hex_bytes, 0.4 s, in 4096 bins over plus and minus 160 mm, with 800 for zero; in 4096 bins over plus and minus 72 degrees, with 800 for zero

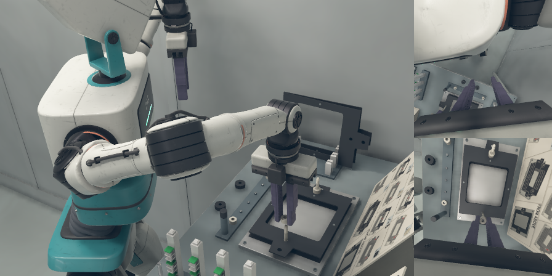R 128 736 813, 4 100 -2, 85 -5 -53, 19. L -98 559 1123, 0 100 0, 2 0 100, 48. Base. Camera 828, -3 53 84, 100 6 0

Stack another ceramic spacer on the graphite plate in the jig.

8297FC8B77CF7FC7FFEC38008008008008008009FF800800800
